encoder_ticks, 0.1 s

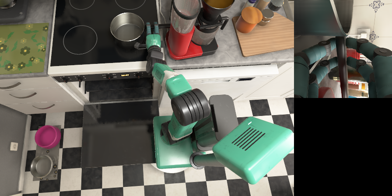R joints 71 -3 134 33 -35 -23, 150 -498 943, 1 -98 -18, -3 -18 98, 7, tips 18 -14 146, 18 10 145, -18 11 145, -18 -12 146. Torso joints 478. Camera 215 147 1771, -2 -31 -95, -100 6 0
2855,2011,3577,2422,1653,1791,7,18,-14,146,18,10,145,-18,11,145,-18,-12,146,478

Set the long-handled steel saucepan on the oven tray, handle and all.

2864,2010,3588,2363,1627,1879,0,18,15,131,18,-24,123,-18,-24,123,-18,23,123,479
